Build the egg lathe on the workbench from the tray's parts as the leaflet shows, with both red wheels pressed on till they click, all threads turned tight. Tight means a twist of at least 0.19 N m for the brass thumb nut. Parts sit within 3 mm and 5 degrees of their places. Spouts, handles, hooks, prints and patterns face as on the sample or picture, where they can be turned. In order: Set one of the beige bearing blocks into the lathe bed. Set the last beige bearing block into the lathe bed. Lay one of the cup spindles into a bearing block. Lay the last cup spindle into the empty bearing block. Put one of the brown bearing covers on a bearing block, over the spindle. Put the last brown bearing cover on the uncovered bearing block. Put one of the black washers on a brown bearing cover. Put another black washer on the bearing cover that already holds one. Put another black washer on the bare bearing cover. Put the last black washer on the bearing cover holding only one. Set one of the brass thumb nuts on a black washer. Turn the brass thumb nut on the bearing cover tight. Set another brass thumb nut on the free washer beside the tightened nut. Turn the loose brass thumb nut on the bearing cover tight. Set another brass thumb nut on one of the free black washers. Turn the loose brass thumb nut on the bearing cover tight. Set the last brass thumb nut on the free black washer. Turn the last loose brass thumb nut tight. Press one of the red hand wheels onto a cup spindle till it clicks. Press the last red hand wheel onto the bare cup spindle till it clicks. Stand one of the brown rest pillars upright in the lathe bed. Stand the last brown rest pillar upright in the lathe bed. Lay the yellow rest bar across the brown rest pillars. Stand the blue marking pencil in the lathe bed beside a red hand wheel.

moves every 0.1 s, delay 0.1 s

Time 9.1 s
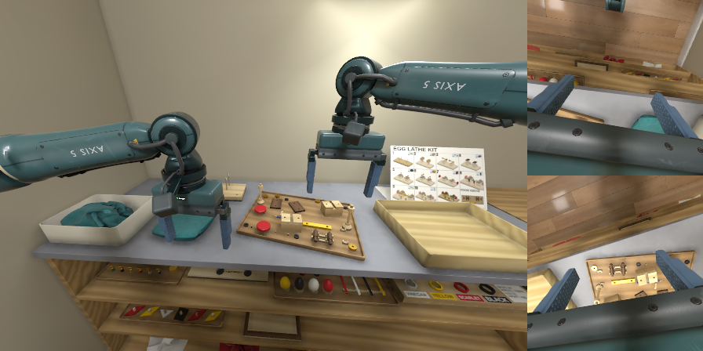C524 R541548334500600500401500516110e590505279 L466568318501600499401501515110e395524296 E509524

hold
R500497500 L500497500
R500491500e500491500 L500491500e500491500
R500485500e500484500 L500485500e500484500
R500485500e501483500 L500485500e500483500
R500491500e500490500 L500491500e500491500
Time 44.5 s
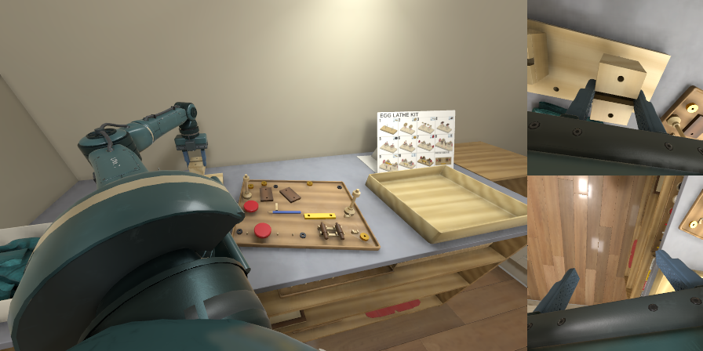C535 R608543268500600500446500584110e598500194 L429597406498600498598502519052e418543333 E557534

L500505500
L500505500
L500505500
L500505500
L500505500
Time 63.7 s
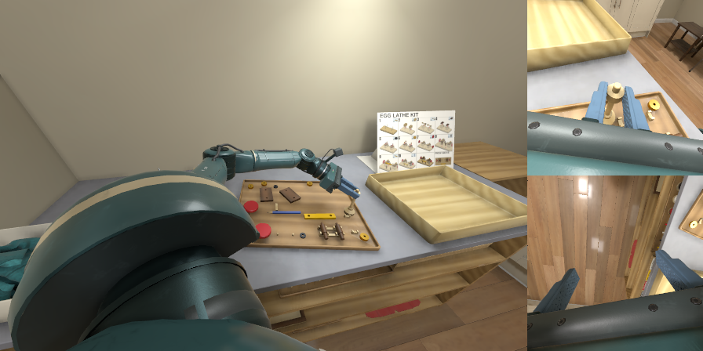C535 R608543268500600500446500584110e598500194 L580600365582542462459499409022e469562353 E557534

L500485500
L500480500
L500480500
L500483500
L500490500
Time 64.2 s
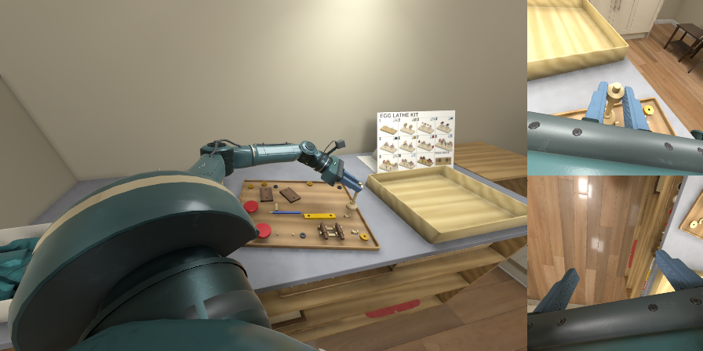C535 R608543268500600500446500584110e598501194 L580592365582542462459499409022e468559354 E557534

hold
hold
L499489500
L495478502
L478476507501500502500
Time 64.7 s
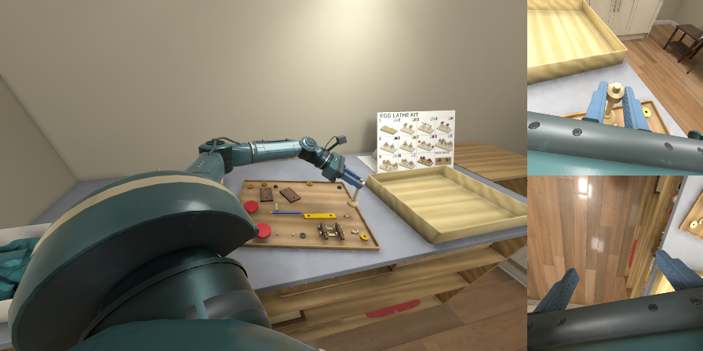C535 R608543268500600500446500584110e598500194 L580588365582542462459499409022e467557354 E557534

L460483512501500504500
L446492516500499511500
L440500518500497519500
L437504519502495525500
L437507519503493528500
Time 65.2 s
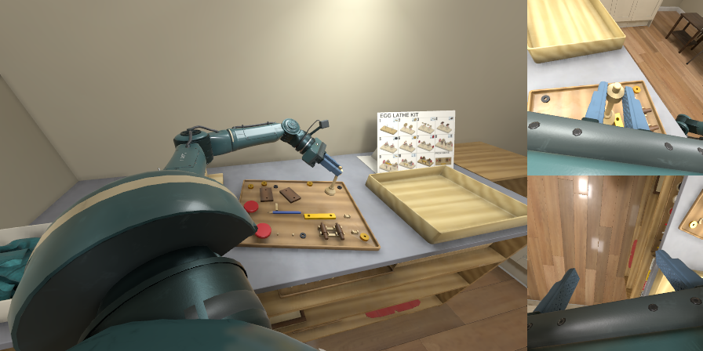C535 R608543268500600500446500584110e598500194 L558581372576555465462494408022e452549353 E557534

L436508520504492529500
L435508520504492529500
L435508520505491529500
L435507520506490529500
L435507520507490528500
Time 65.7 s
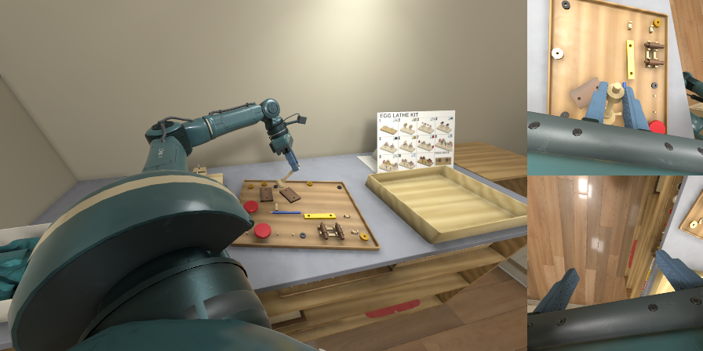C535 R608543268500600500446500584110e598501194 L524585382543588479481486403022e441544349 E557534

L435506521508490527500
L435506521510489527500
L435506521511489527500
L434506521511489526500
L434505520512489526500
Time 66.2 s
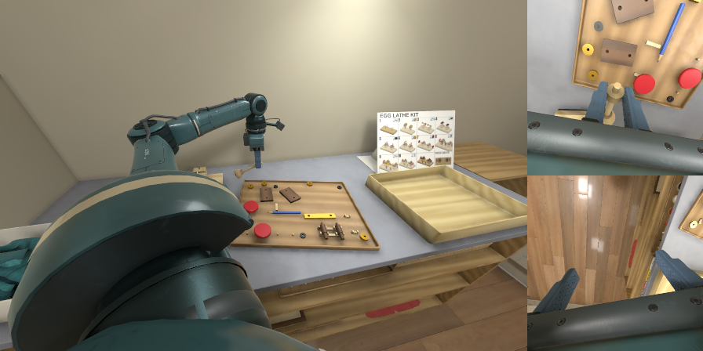C535 R608543268500600500446500584110e598500194 L490588393498600498505498400022e434542346 E557534

L435505520513490525500
L436506520513491523500e486499492
L436508520511493517500e483500490
L438510519508496511500
L447516516504498506500
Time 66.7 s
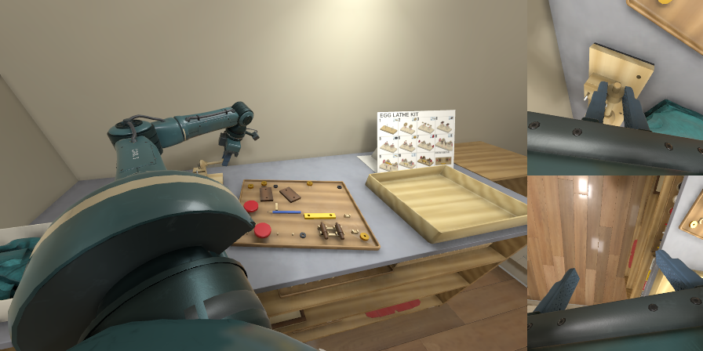C535 R608543267500600500446500584110e598500194 L455590403457589515517524405022e427541341 E557534

L460521512
L479523507
L493523502
L500515500
hold
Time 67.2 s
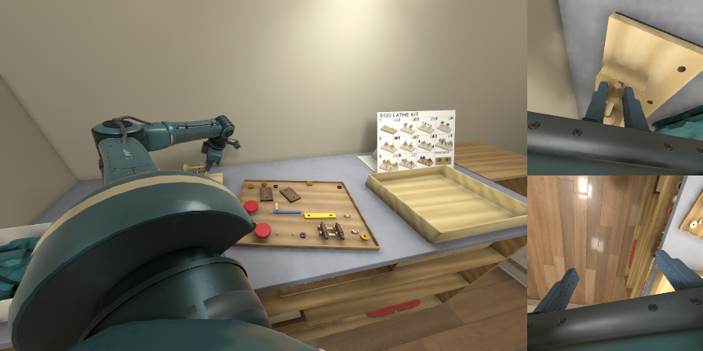C535 R608543268500600500446500584110e598500194 L438601408452586517518528406022e423540338 E557534

hold
hold
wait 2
L500502500
L500504500
L500505500
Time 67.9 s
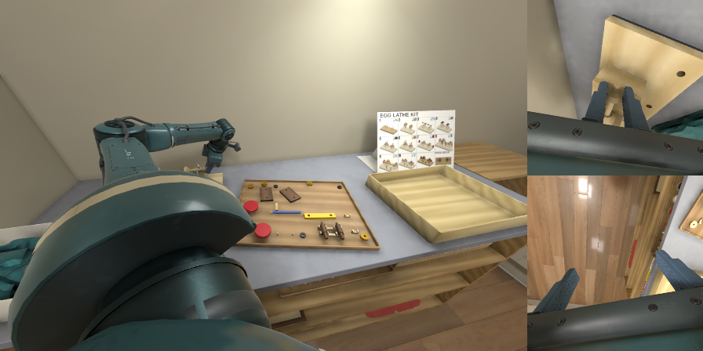C535 R608543268500600500446500584110e598500195 L438603408452586517518529406022e423540338 E557534

L500505500
L500506499
L500506499
L500506500
L500505500
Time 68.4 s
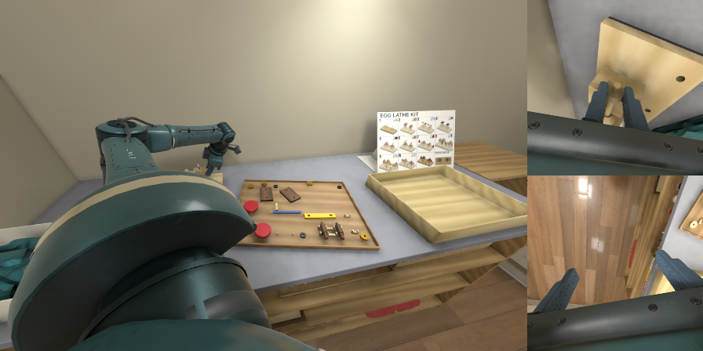C535 R608543268500600500446500584110e598500194 L438605408452586517518529406022e423540338 E557534

L500503500
hold
hold
L500500500500500500518
hold
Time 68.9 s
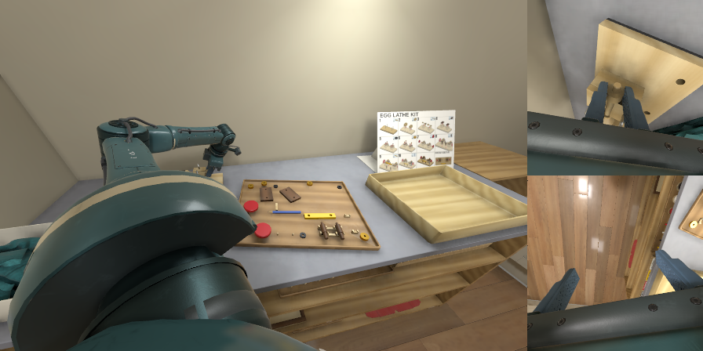C535 R608543268500600500446500584110e598500194 L438607408452586517518528406024e424540338 E557534

hold
hold
hold
hold
L505490498
L513480495499501499500
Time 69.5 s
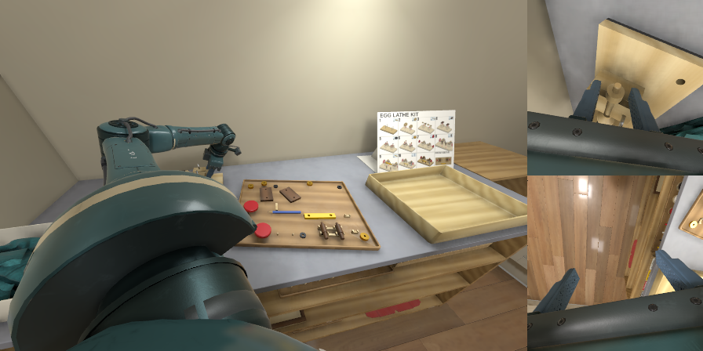C535 R608543268500600500446500584110e598500194 L438606408452586517518528406040e424540338 E557534

L524478491495508499500
L532482488490517498500
L536489486486524497500
L536494486483529497529
L536498486483531496500
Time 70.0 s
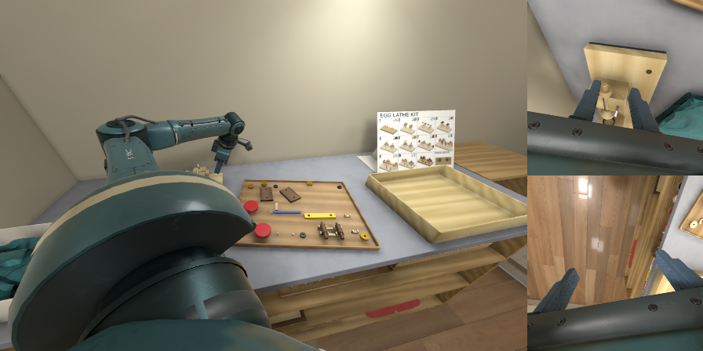C535 R608543268500600500446500584110e598500195 L453597402460591515492513401041e424540339 E557534

L536500486485531495500
L536501486486532495500
L537501485487533494500
L536502485488533493500
L536502486489533493500
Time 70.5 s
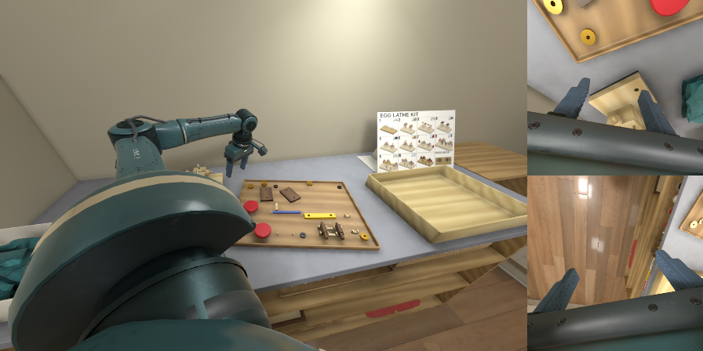C535 R608543268500600500446500584110e598500194 L472597395476597508437491423069e428541342 E557534

L536503486490533493500
L536504486492533493500
L536505486493533492500
L537507485494532491500
L534515486496524493500
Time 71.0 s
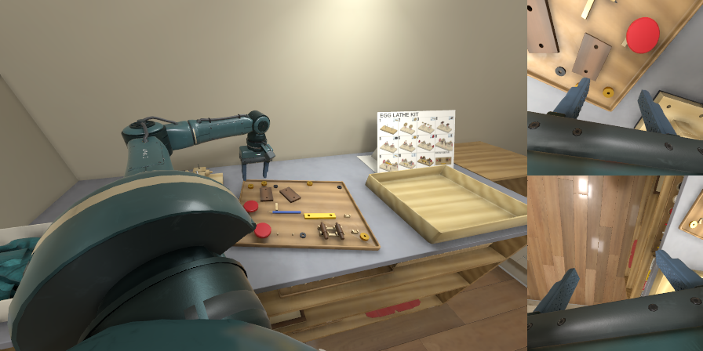C534 R608543268500600500446500584110e598500195 L491600387493600501404494474069e432542345 E557534

L529523489498514496500
L517526494499506498500
L505523498
L500514500500500500500
hold
